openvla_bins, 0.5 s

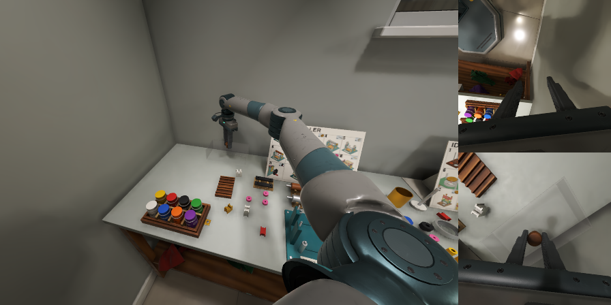R -6 -46 918, 0 81 59, -51 -51 69, 31. L -553 283 184, -3 63 78, -99 6 -9, 58. Base. Head -36 36. Camera 608, 0 -81 -59

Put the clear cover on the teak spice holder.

100 120 59 128 128 128 42 128 128 128 128 128 128 115 128 128 128 128 128
